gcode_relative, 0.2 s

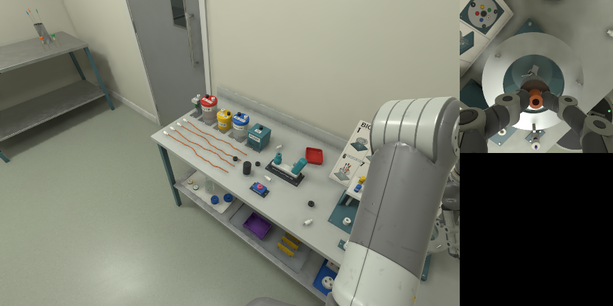R 557 -350 211, -1 -15 -99, -96 -29 5, 10, tips 0 -19 175, 30 126 156, 0 15 177, -30 126 156. Base. Camera 18 179 878, 67 20 -72, 28 -96 0

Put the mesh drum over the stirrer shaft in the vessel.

G91 G1 X-0.4 Y-0.1 Z-24.9 A0.0 B0.0 C0.0 S0.0
